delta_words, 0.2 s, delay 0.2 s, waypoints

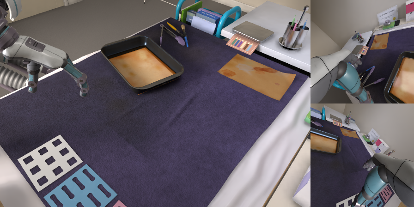R -263 457 518, 0 100 0, 100 0 3, 119, tips 21 -14 152, 30 130 154, 6 130 155. L -14 397 1161, 0 100 0, -100 0 -3, 119, tips 22 14 152, 30 -130 154, 6 -130 154. Camera 1438, 2 70 71, 100 -3 0

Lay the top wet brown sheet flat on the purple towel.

R right 5 away 10 close 7t500507501i500493501m500493500
